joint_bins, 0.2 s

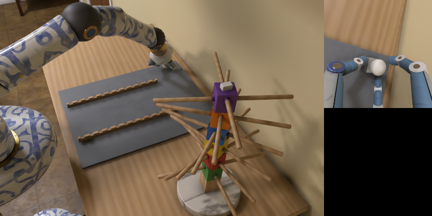R joints -12 66 16 65 25 21 1, 712 325 47, 37 50 -78, 93 -22 30, 49, tips 0 -32 147, 28 16 147, -28 16 147. Torso joints 573. Base. Camera 284 -680 807, 28 67 -68, 92 -38 0

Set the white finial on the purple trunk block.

128 128 128 128 128 128 128 70 128 132 128 125 125 128 132 126 128 128 128 128 128
